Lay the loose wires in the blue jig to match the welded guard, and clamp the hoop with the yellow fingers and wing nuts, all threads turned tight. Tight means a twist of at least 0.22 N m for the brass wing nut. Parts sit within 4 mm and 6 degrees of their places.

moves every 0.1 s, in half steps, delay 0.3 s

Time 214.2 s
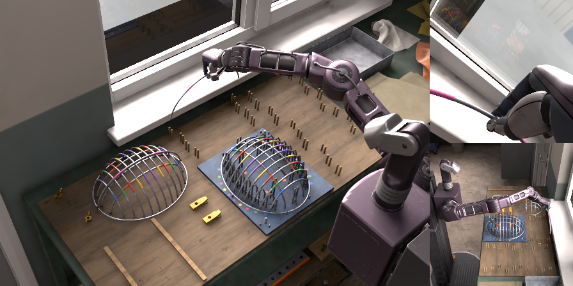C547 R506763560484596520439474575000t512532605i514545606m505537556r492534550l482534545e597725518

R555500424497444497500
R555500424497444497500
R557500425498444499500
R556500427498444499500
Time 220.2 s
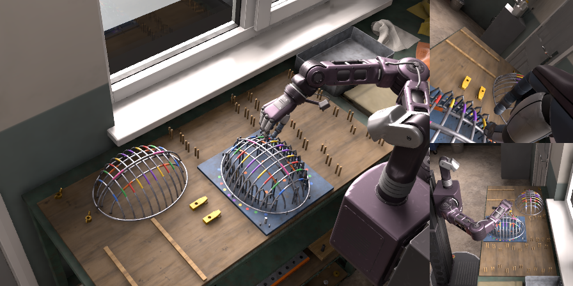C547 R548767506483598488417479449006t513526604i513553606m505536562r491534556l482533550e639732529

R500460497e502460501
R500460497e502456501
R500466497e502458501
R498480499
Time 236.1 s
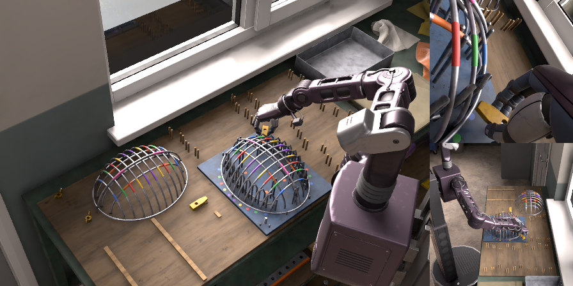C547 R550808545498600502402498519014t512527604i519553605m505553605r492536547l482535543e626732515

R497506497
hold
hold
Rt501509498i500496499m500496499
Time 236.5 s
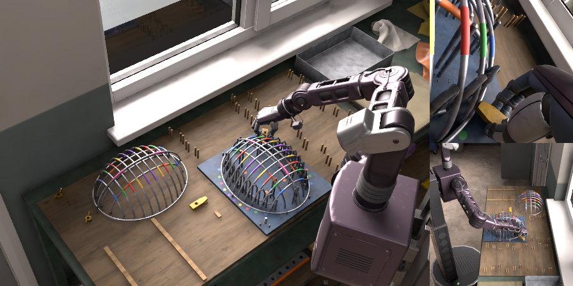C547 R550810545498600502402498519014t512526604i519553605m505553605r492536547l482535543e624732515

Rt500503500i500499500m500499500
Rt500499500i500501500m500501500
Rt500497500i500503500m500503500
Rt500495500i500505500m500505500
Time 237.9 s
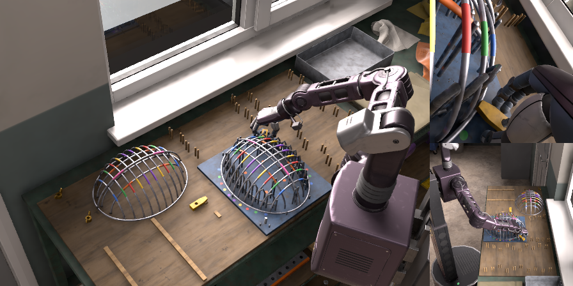C547 R550811545498600502402498519029t513518604i520559605m505560605r492534554l482533548e624732515

R497428497
R500408497498500499500
R500396497
R500398497
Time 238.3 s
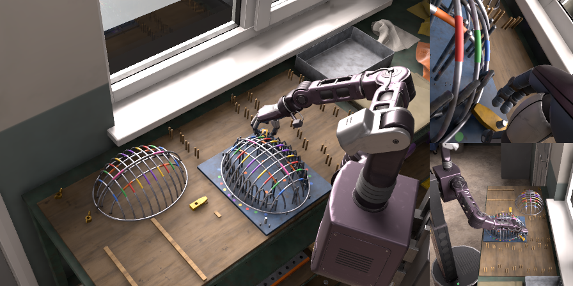C547 R550805545498600502402498519029t513518604i520559605m505560605r492534555l482533550e628731514

R497416497
R497440497
R498470499
hold
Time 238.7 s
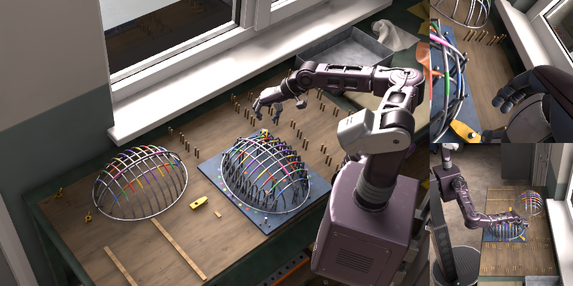C547 R550785545498600502402498519029t513518604i520559605m505560605r492534555l482533550e632730511

hold
R497500497
hold
B497501497
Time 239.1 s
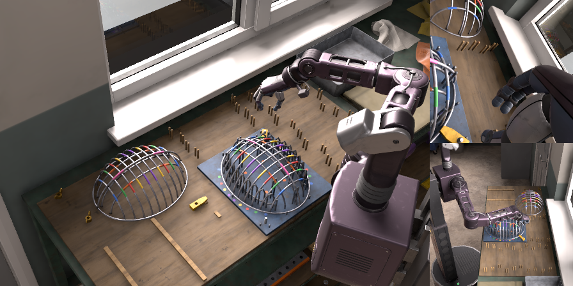C547 R550780545499600502402498519029t513518604i520559605m505560605r492534555l482533550e633730511

B487506489
B473512477
B461518465
B451523456
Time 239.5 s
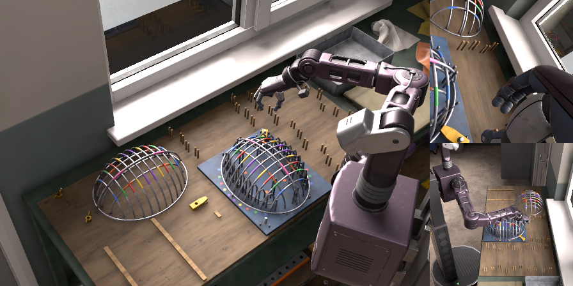C547 R552780544499600501402499521029t513518604i520559605m505560605r492534555l482533550e635730509

B446525452
B444526451
B449525454
B455522459
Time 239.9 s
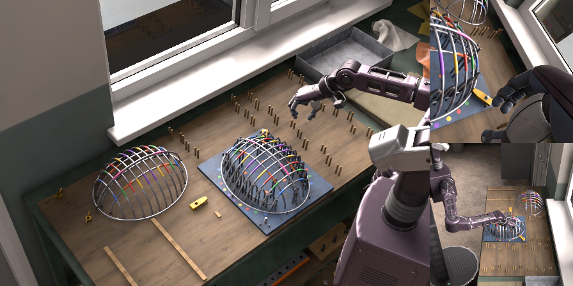C547 R585780532499600502405498532029t513518604i520559605m505560605r492534555l482533550e662730488

B465516468
B478509481
hold
hold
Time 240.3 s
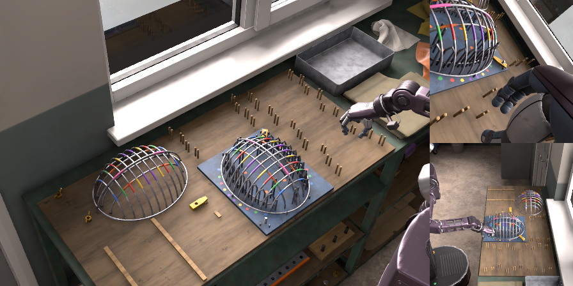C547 R615779515499600502410498543029t513518604i520559605m505560605r492534555l482533550e686730464

hold
hold
hold
hold
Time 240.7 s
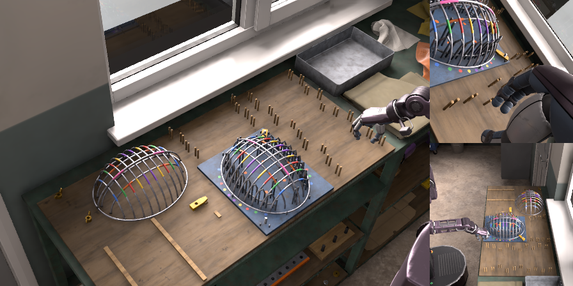C547 R617780515499600502410499544029t513518604i520559605m505560605r492534555l482533550e688730461

hold
hold
R475500492500502500500
R449498484501506498500
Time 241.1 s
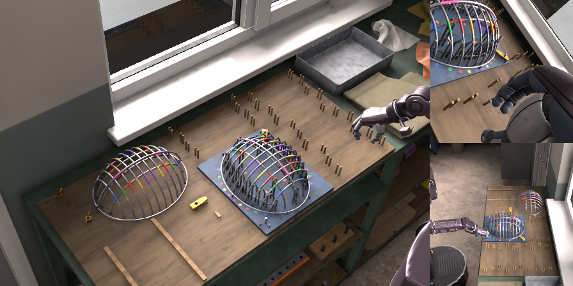C547 R617780514499600502410498544029t513518604i520559605m505560605r492534555l482533550e688730461

R414498473501510498500
R390500466501512498500
R376500462501514498500
R371500461503514497500
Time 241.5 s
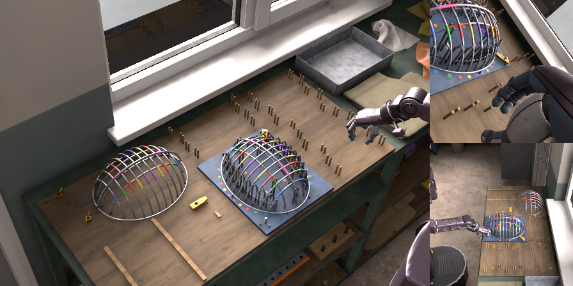C547 R609780512500600502412499547029t513518604i520559605m505560605r492534555l482533550e685729465

R367500460503514497500
R370500460501516498500
R370498460503516500500e377492549
R370498460503516500500e370492538
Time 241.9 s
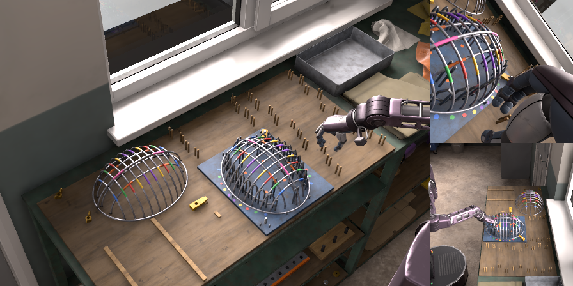C547 R584780505502600503417500555029t513518604i520559605m505560605r492534555l482533550e668728477

R368498459504514498500e362492526
R371500458503514497500e359494513
R371498461501514498500
R370498460503516500500
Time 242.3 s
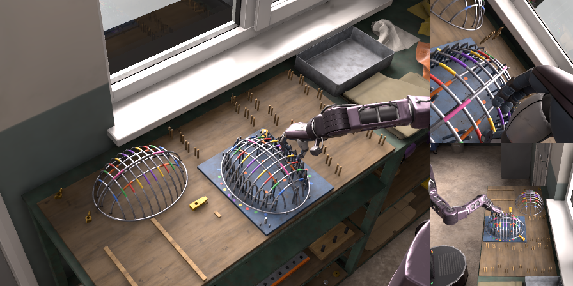C547 R558780497504600504423500564029t513518604i520559605m505560605r492534555l482533550e641727485

R371500458503516500500
R371500458504514498500e358498458
R374500458503514497500e358484442
R374502461504514498500e364492429
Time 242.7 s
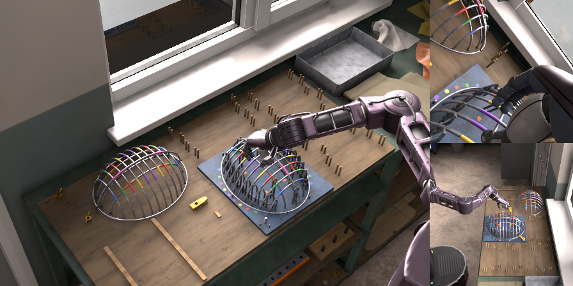C547 R531780490506600505430501572029t513518604i520559605m505560605r492534555l482533550e612727483

R386526463503514500500e380516422
R403558469503510500500
R440590482502506501500
R477606494
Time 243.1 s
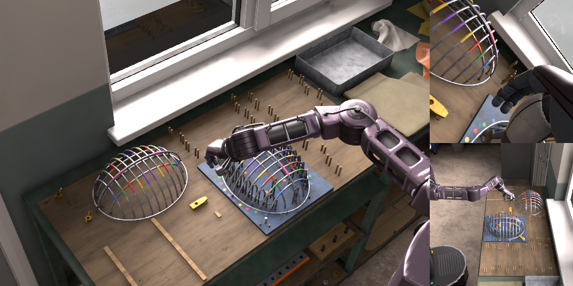C547 R507782482509599506438501578029t513518604i520559605m505560605r492534555l482533550e585726469

R500596500
R504572501502500501500
R503536500
hold
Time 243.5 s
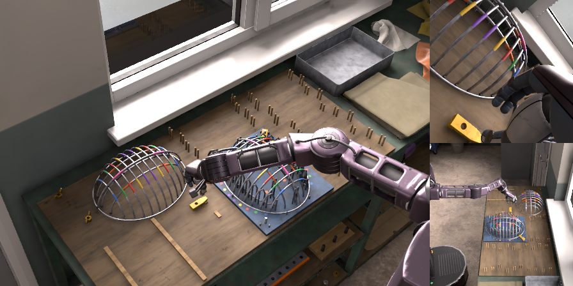C547 R499801480509599505440501580029t513518604i520559605m505560605r492534555l482533550e575739460

hold
hold
hold
hold
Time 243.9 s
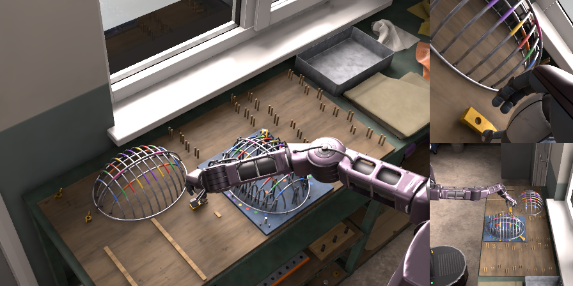C547 R499805480509599506440500580029t513518604i520559605m505560605r492534555l482533550e575742458

hold
R501498498
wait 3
R501522496500496500500
R501544496501492498500
R501542496
R501524496
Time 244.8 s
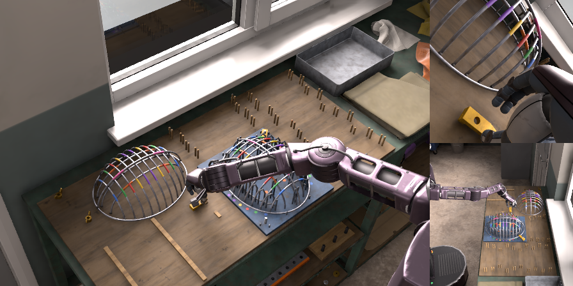C547 R499805480508599506440500580029t513518604i520559605m505560605r492534555l482533550e575742458

R501508496
R501504498
hold
R500500497
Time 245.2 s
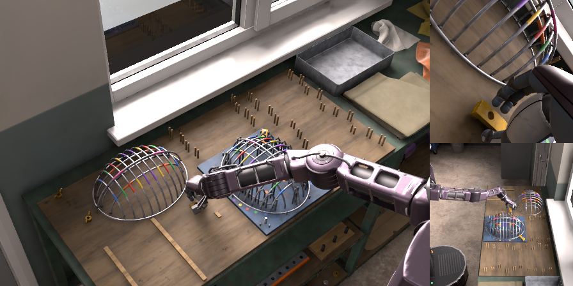C547 R499813480509599507437501578029t513518604i520559605m505560605r492534555l482533550e575746457

hold
hold
hold
Rt500504500i500495500m500495500
hold
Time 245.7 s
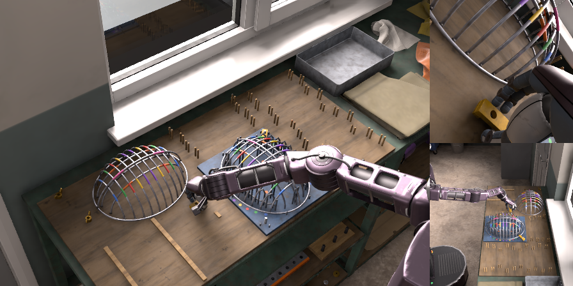C547 R499813480509599507437500578029t513518604i520559605m505560605r492534555l482533550e575746456

Rt500504500i500495500m500495500
Rt500503500i500495500m500495500
Rt500503500i500495500m500495500
Rt500503500i500494500m500495500
Rt500499501i500499500
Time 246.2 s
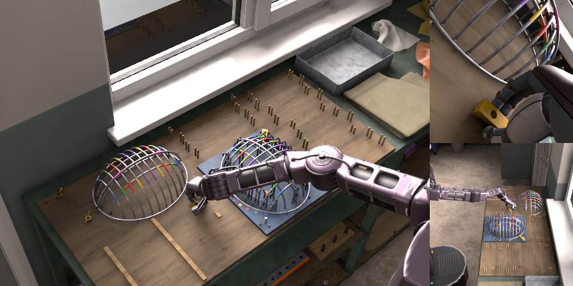C547 R499813480509599507437500578018t513523604i520554605m505554605r492534555l482533550e575746456

Rt500504499i499498499m500498499
Rt501510497i499497498m500497498r500500498l500500498
Rt501514496i499495498m500496497
Rr500500497
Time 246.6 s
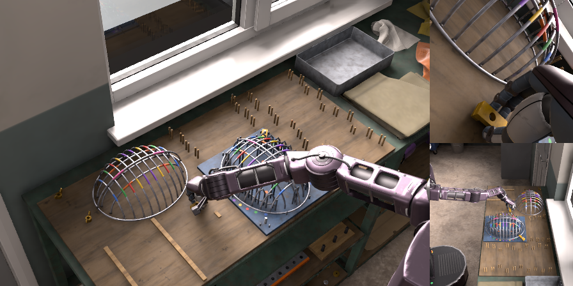C547 R499813480509599507437500578016t513522605i520551606m505551606r492534555l482533550e575746456

Ri499493498m499494498l501500498
R501490498r500500498
R501474498r500500498l501500498
R501460498
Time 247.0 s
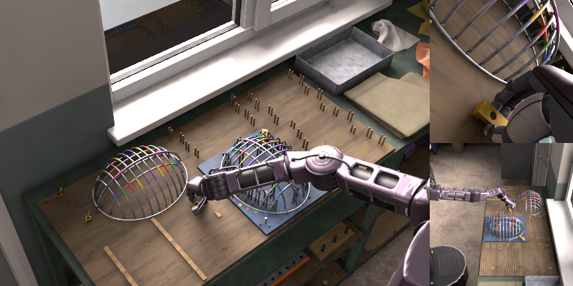C547 R499813480509599507437500578014t513525604i520551605m505551605r492534552l482533548e575746456

R503458497r500500498l500500498
R500466497
R500482497r499500498l500500498
hold
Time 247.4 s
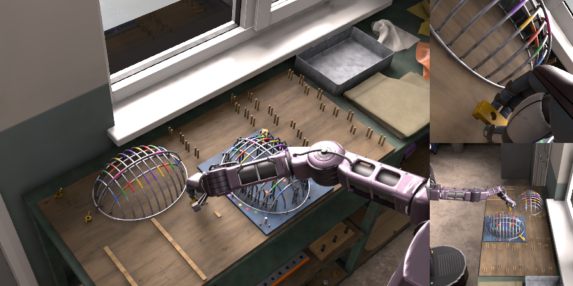C547 R499807480509599507437500578014t513524604i520550605m505551605r492534550l483533546e576743459

hold
hold
R505476497r500501499l500501500
R514456493500494500500
R547450484500480500500e557456560
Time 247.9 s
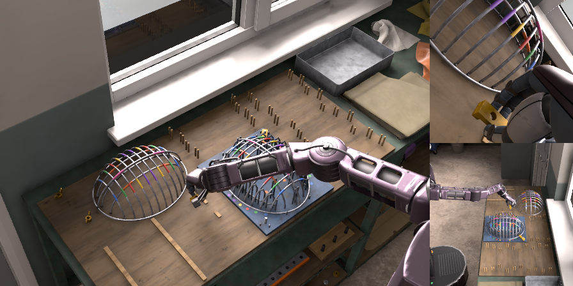C547 R499805480509599507437500578014t513524604i520550605m505551605r492534548l482533544e576742459

R583460472499464502500e590456582
R615478465499452502500e619466588
R628492458497446500500t500512497r500501499l500501499e631478577
R629500456498444499500
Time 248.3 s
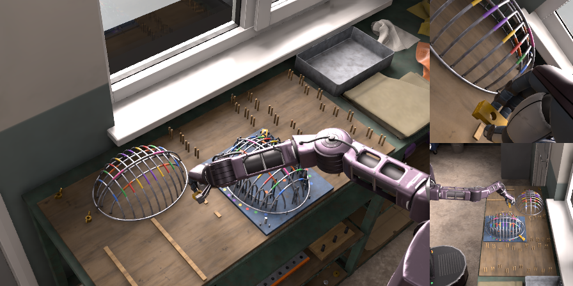C547 R505798478508599508431500572014t513524604i520550605m505551605r492534548l482534544e586735470

R627500457498446499500
R617512459497450497500
R599524465497456497500
R563542477497472497500
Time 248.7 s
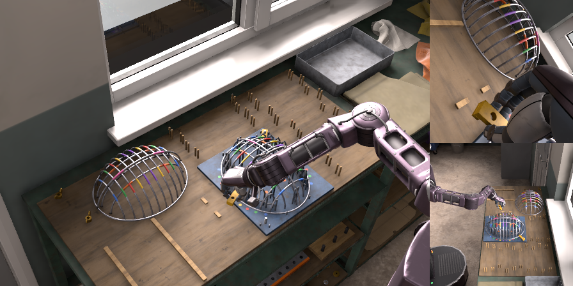C547 R529796471503599510409499542014t512524604i520550605m505551605r492535547l482535543e612732483

R527548489498488499500
R504534495e498512499
R500514497
hold
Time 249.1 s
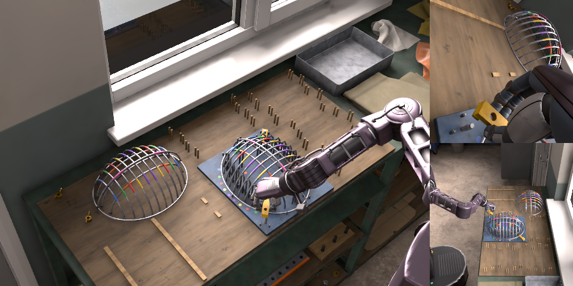C547 R546801465502600509402500519014t512524604i520550605m505551605r492535547l482535543e625735485

hold
hold
R498498499500504500500
R497500497500506500500
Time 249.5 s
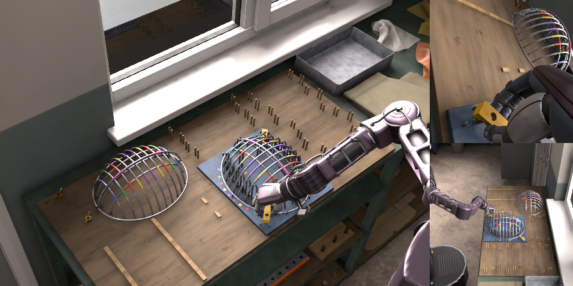C547 R546804465502600509402500519014t512524604i520550605m505551605r492535547l482535543e624735485

hold
R500504497
R500506497500500500500
R500510497
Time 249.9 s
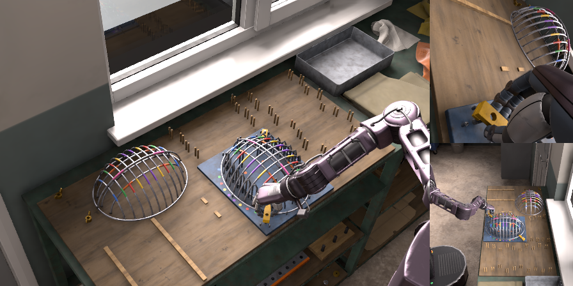C547 R546805465502600509402500521014t512524604i520550605m505551605r492535547l482535543e624735484

R500512497
R500516497
R500516497
R500516497
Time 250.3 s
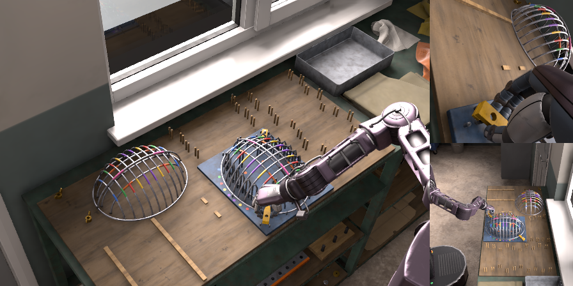C547 R545806465502600509402500521014t512524604i520550605m505551605r492535547l482535543e624737484

R501512498t502512496i499495498r500501500
R501508498
hold
hold
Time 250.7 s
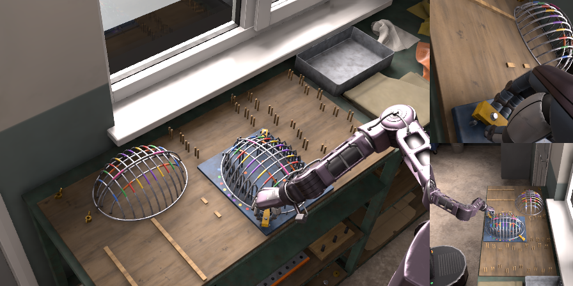C547 R545810465502600509402500521014t512524604i520550605m505551605r492535547l482535543e623739484

hold
Rt500506499i499497500m500497499
Rt499500500i500499500m500499500
Rt500498500i500502500m500502500
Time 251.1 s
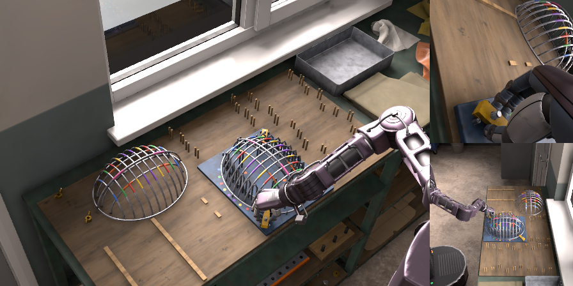C547 R546810465502600508402500521014t513525604i520551605m505551605r492536547l482535543e623739484

Rt500496500i500504500m500504500
Rt500495500i500508500m500509500r500500501l500500501
Rt500495500r500500503l501498502
Rt500499500r500499503l500498504
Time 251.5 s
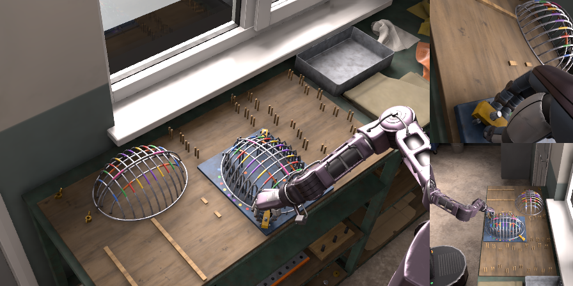C547 R546810465502600509402500521017t513522604i520552605m505552606r492536547l482535543e623739484

Rm500501499r500498505l500499503
Rr500499503
Rr500500503l500501503
Rr500500502
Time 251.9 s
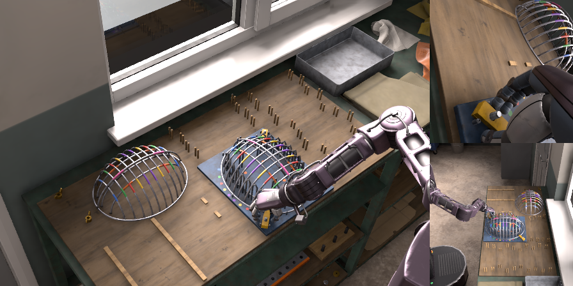C547 R546810465502600509402500521029t513518604i520559606m505560606r492535550l482533546e623739484

Rl500500501
R500488497r500500501l500500501
R500470497r500499501l501499501
R500442497
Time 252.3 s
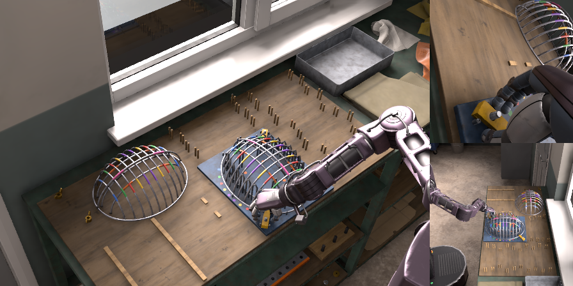C547 R546810465502600509402500521028t513519604i520559606m505560605r492534554l482534549e623739484

R500418497e515450507
R500402497e512442505
R500396497
R500408497
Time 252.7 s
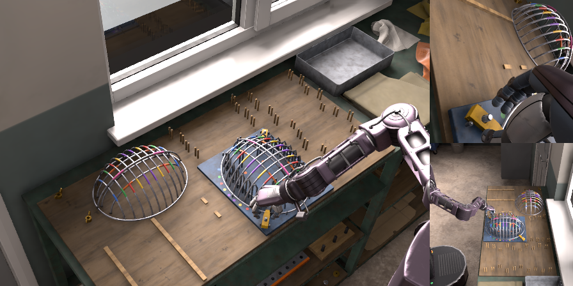C547 R546803465502600509402500521028t513519604i520559606m505560605r492533555l482533550e625733485

R500430497
R500456497
R500480497
hold
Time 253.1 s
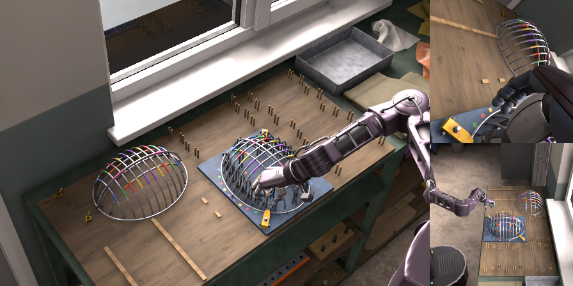C547 R546784465502600509402500521028t513519604i520559606m505560605r492533555l482533550e627724485

hold
hold
hold
hold
R498502496
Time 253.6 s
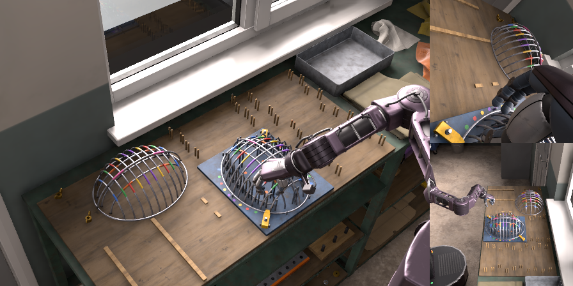C547 R546780465502600509402500521028t513519604i520559606m505560605r492533555l482533550e628723485

hold
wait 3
B506503500
B515509500
R496500499 B526516500
